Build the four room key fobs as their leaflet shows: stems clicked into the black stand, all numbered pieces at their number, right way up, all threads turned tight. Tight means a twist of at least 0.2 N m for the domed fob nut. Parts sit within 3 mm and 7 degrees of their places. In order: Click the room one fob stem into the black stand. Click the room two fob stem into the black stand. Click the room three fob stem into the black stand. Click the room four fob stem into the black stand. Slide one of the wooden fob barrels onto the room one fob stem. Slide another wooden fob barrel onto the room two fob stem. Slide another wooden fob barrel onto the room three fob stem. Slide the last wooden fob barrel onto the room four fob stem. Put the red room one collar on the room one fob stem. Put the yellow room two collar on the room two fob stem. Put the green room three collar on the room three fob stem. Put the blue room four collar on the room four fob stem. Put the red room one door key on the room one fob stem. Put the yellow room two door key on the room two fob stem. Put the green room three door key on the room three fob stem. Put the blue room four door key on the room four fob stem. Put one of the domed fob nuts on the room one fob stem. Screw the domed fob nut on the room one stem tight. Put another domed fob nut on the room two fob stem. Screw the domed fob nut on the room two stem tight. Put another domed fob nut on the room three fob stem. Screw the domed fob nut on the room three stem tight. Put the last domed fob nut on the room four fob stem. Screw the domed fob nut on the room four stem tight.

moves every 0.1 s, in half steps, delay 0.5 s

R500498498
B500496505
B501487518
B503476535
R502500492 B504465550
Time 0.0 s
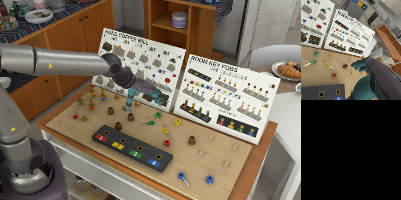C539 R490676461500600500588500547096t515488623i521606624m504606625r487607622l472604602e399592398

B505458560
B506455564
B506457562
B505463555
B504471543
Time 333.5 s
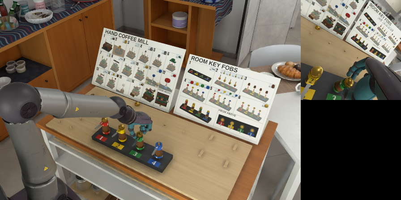C539 R486713460499600499565501576030t515524624i524569625m506569625r490540566l478539559e422613383

R500498500502406500500
R500498498502382500500
R500498498502362502500
R502500496502354502500
R502500496500352502500
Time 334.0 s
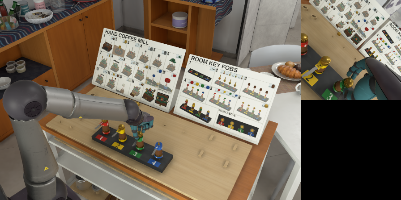C539 R486713461500600499525501597030t515524624i524569625m506569625r490540566l478539559e427614387

R500500496500352502500
R500500496500352502500e573548571
R500500496498354502500
R500500496498354500500
R500500498498356500500
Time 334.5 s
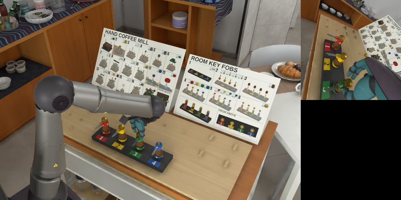C539 R486713461501600500438500578030t515524624i524569625m506569625r490540566l478539559e445619400

R502500498498378500500
R502498500498404500500
R500498498498426498500
R500500498498436498500e520508493
R500500498498444498500e547514472
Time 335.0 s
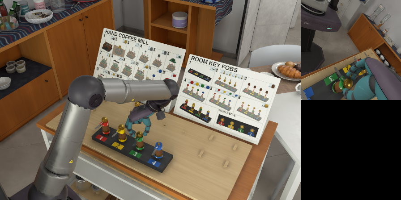C539 R486713461500600501402500481030t515524624i524569625m506569625r490540566l478539559e456628413

R502500498500462500500
R502498498500480500500
hold
R498498498
hold
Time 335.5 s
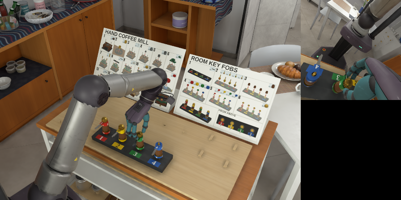C539 R486713461499600500435500424030t515524624i524569625m506569625r490540566l478539559e460631414

Ri500499500m500499500
Rt500504500i500496500m500495500
Ri500496500
R500498498500502500500i500495500m500495500
Rt500504500i500496500m500497500
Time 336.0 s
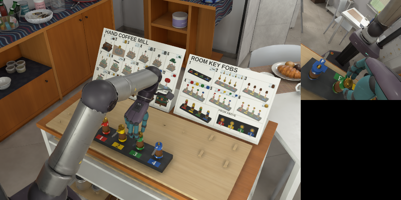C539 R486713461499600500445499416030t515524624i524569625m506569625r490540566l478539559e463631412

R500500498500510500500t500503500i500499500m500499500
R500500498500524498500t501515496i499494498m500494497r500500498l501500499
R498500498500554498500t503527490i498488495m500488494r500500497l501500497
R498500496502592500500t503529488i498487495m500487494
R498498496502620500500i498486495m499486494r500500497
R498498496500636500500r500500497l501500498
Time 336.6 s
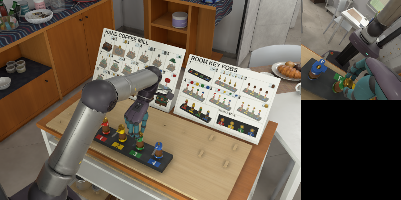C539 R486713461499600500444499417021t515528624i524564625m506564625r490540566l478539559e463631412

R498498496500640500500t504527490m499487495l501501498
R498498498500642502500t504526490i498488496r500500497l500501498
R498498498502642500500t504524491i498489497m500489496l500500498
R498498498502642500500t504522492i498491497m500490496r500501497l500500498
R498498498502642500500t504520494i498492498m500491497l500501498
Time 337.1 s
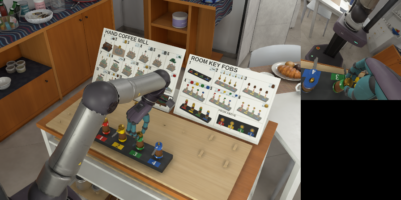C539 R486713461501600500408501460017t514530624i524562624m506562624r490540562l479539556e463629407

R498498498502642500500t503518495i498493498m500492497
R498500498500642500500t503516495m500493497r499501498l500501499
R498500498500640498500t503515496i499494498m500494498l500501499
R498500498500626498500t502513496i499495498m500495498r499501499
R498498496502604498500t502514496i499494498r500502499
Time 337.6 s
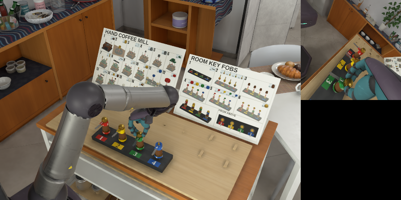C539 R486713461500600499420501559017t515530624i524562625m506562625r491540558l479540553e451620394

R496500496502584498500t502515495
R498500498500574498500t503518495i498492498m500492497
R498500498500566498500t503519494i498491497m500491496
R498500498500560498500i498490497m499490496
R498500498500554498500t503519494
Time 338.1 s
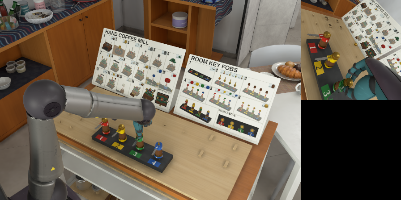C539 R486713461499600499507501600018t515529624i524562625m506562625r490542556l478542551e430613385

R498500498500550500500
R498500498500550500500
R498500498500550500500
R498500498498556498500
R498500500498564498500
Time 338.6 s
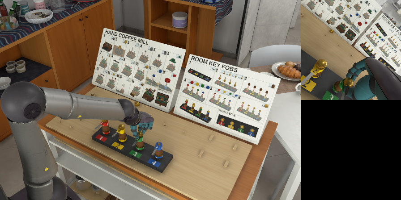C539 R486713461499600500557501582017t515530624i523563625m506562625r490543556l478542551e423613382

R500500500498568498500
R500500498500574498500
R500500498500594498500
R500500498498616498500
R500500500498632500500
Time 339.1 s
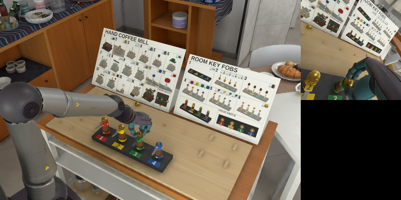C539 R486713461499600500584501555017t515531624i523563625m505563625r490543556l478542551e422613383

R500500500498640500500
R500500498498642500500t502518494m501492497
R500500498498642500500
R500500498498640500500
R500500498498640502500t502517494i499492497m500492497
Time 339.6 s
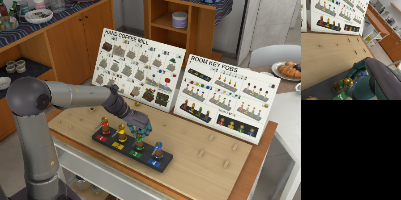C539 R486713461499600501599501490017t516530624i523563625m505562625r490543556l478542551e428614395

R500500498498640502500
R500500498500636502500t503517495e554544552
R500500498500616502500
R500498498500590502500t503519494
R500500496500572502500i498491498e513518521
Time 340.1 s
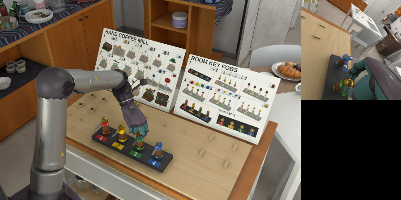C539 R486714461501600501540500409018t515530624i523562625m506562625r490543556l478542551e436623417

R500500496500566502500e480520541
R500500496502552502500e464522548
R498500498502532500500t503519494i499492497
Rt503518495
Rt503517495i499493497m499493497
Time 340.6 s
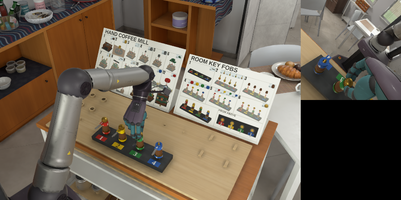C539 R486714461501600499456500410018t515530624i524562625m506562625r490543556l478542551e444630425

Rt503516495
Rt503517495
Rt502514496i499494498m500495498
R500498496500496500500t500505499i500498500m500498500
R500496496500488500500t500499500i500501500m500501500
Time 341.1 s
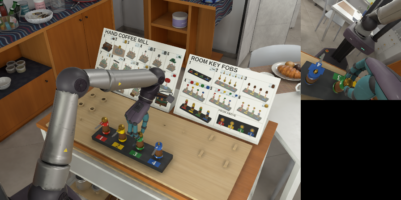C539 R486714461500600500433500426018t515529624i524562625m506562625r490543556l478542551e439632431

R500496498500466500500t500497500i500503500m500503500
R500496498500440500500t500496500i500504500m500505500
R500498498500406500500
R500498498500378500500m500503500
R500498498500360500500i500502500m500502500r500499502l500498504
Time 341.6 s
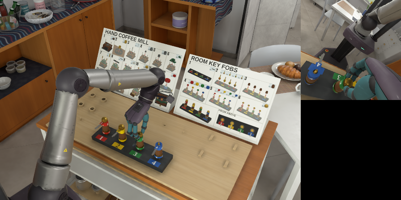C539 R486714461500600500433500425019t516529624i524563625m506562625r490543556l478542551e439632431

R500496498500354500500r500498506l500499503
R500496498500352500500m501501500r500498504l501498506
R500498498500352500500r500497504l501499504
R498498500500352500500i500501500r500498504l501499504
R498498500500352498500l500500502
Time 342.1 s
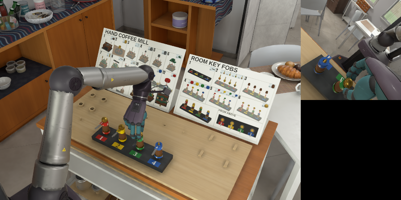C539 R486713461500600500487500401028t516524624i524567625m506567625r490543556l478542551e432627426

R498498498502352498500l500500502
R496498498502356498500r500501501
R496498496502376498500r500501501
R496498498502400498500r500501501
R498498498502416500500r500501501
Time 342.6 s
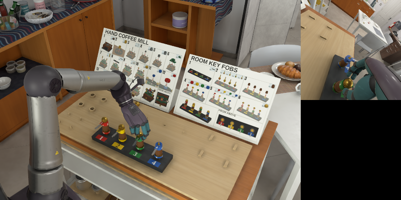C539 R486713461499600500582501443029t516524624i524569625m507569625r490539563l479539558e424617405

R500498498502426500500r500500501
R502498496502434500500
R502496498502442498500
R502498496502448498500
R502498498500450500500
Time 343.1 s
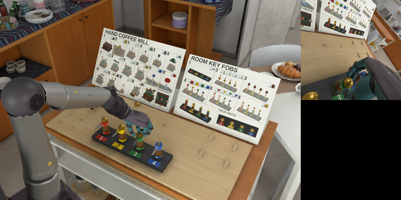C539 R486713461499600499594501533030t516524624i524569625m507569625r490540565l479539560e422613386

R502498498500450500500
R500498498500448500500
R500500498502442500500
R498498500502436500500
R500496500504430500500
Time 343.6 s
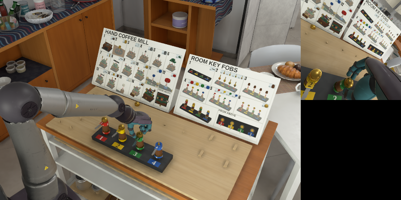C539 R486713461500600500570501572030t516524624i524569625m507569625r490540566l479539560e421613383

R500496500502426500500
R502498500502406500500
R500500500502382500500
R500500498502364502500
R500500496502354502500
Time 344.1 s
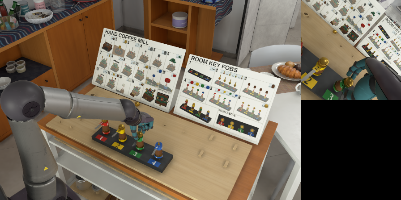C539 R486713460500600499535501594030t516524624i524569625m507569625r490540566l479539560e425613386

R500500496500352502500
R500500496500352502500
R500500496500352502500
R502500494498352500500e555548569
R502500496498352500500
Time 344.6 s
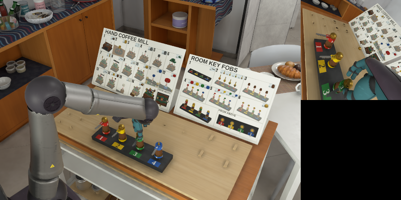C539 R486713461500600500457500590030t516524624i524569625m507569625r490540566l479539560e441617397

R500500498498356500500
R500500498498378500500
R500498498498406500500
R500498498498426498500
R500500498498436498500e522508493
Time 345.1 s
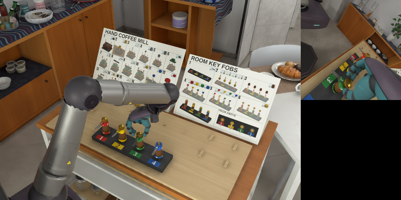C539 R486713461500600501400500502030t516524624i524569625m507569625r490540566l479539560e455627410

R500500500498442498500t499500500e549514474
R502498498500462500500
hold
hold
hold
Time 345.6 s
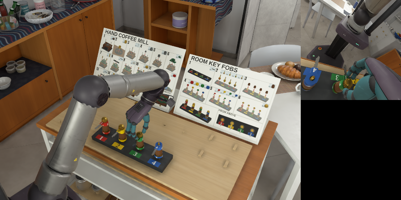C539 R486713461499600501428500430030t516524624i524569625m507569625r490540566l479539560e457630416

hold
Rt500505500i500496500m500496500
hold
Rt500505500i500496500m500495500
R500500498500504498500t500499500i500496500m500496500
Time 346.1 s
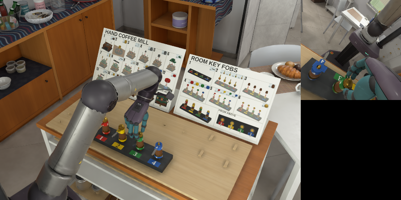C539 R486713461499600500445500417030t515524624i524569625m507569625r490540566l479539560e463631412

R500500498500516498500t501507498i499498499m500498499
R500500498500532500500t502519494i498493498m499493497r500500498l500500498
R500498498500570500500t503529489i498489496m499488494r500500497l501500497
R498498496500604500500t503524492i499490497m499490496
R498498496500628500500t503524491i499489496m500489495r500500497l501501497
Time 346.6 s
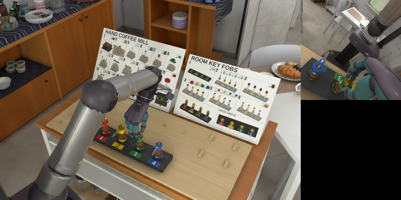C539 R486713461500600500444500417022t515527625i524564625m507564625r490540566l479539560e462631412

R498498496500638500500t504527490i498487496m500488495r500500497
R498498496500642502500t504530488m500487495l500500498
R498498496502642502500t505529488r500500497l500500498
R498498498502642500500t505527489i498490496m499488495l500500498
R496498498502642500500t506525491i498491497m499489495r500501497l500501498
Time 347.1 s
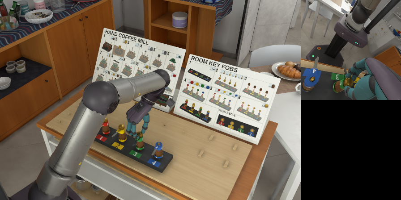C539 R486713461501600500409501458017t514530624i524563624m506563624r490540563l479539556e464630408

R496498498500642500500t506522492i498492497m499490495l500501498
R496498500500642500500t505521493m499491496
R498498500500642500500t505519494i498493498m499492497r499501499
R498498498502638498500l500501499
R498498498502618498500i499493498
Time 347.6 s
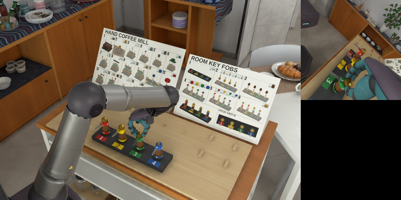C539 R486713461500600499418500557017t513530624i524562624m507563625r491540559l479540553e454621395

R498498498502596498500r500501499
R498500498500580498500t504520493i499491497
R498500498500572498500t504521493m500491496r500501499
R498500498500564498500r500501499
R498498500500556498500t504523492i498489497m500490496
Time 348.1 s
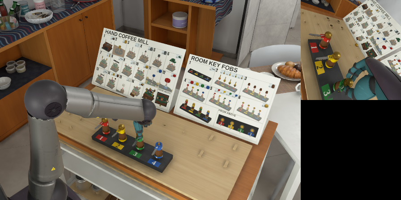C539 R486713461499600499506501600018t514530624i523563625m506563624r490541557l478542551e432614386

R498498500500552498500
R498500500500550498500
R498500500500550500500i498489496
R498500500500554500500t503521493i498490496
R500500500500560500500
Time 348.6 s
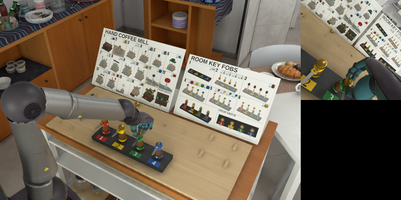C539 R486713460499600500556501583017t515531624i524563625m506563625r490543556l478542551e423613383

R500498500500566498500t504520493m500490496
R500498498500568498500i499490497
R500498498498580498500t504522493
R500498500498604498500t504522492
R502500500498624498500
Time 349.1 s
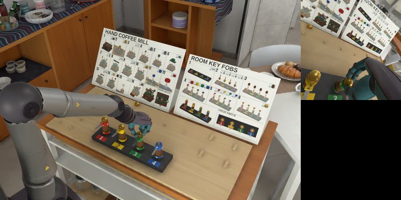C539 R486714461499600500583501555017t514531624i523563625m506563625r490543556l478542551e422613383

R502500500498636498500
R502498498498640498500t503521493
R500498498498642500500
R500500498498642500500
R500500496498640500500t504519493i498491497m500491496
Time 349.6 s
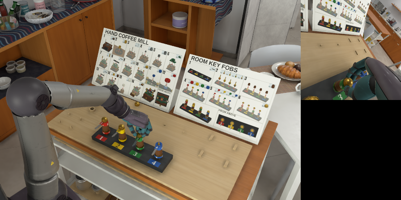C539 R486714461499600500600501491017t514531624i524563625m506563625r490543556l478542551e427614393

R500500496498640502500
R500500496500640502500
R500498496500630502500t504521493e552540544
R500498496500604502500t504523492i498490497m499490496
R500498496500582502500t504524491i498489496
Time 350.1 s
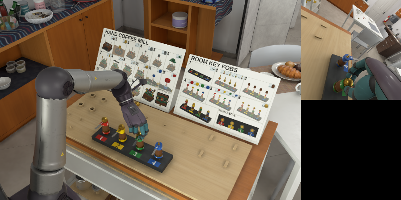C539 R486714461500600501542500409017t514531624i524563625m506563625r490543556l478542551e435622415

R500500496500568502500e501518528
R498500496500562502500e470524551
R498498496500544500500e464522548
hold
hold
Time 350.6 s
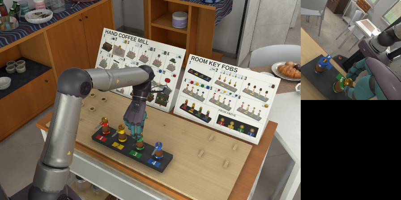C539 R486714461501600500457500410017t515530624i523563625m506562624r490543556l478542551e444629424

hold
hold
R500498496500496502500t502519494i499492498m500493497
R500496496500488502500t501507498i500497499m500497499
R500496496502466502500t500499500i500501500m500501500
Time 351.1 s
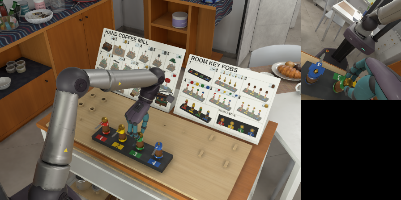C539 R486714461501600500433500426017t515530624i523562624m506562624r490543556l478542551e439632430

R498496496502440500500t500497500i500503500m500503500
R500498498502406500500t500497500i500504500m500504500
R498498498500378500500i500503500
R500498498500360500500i499500500
R500498500500352500500t500499500i500500501m500502500r500500503l501498502
R500498500500352500500i500501500r500499504l501498503
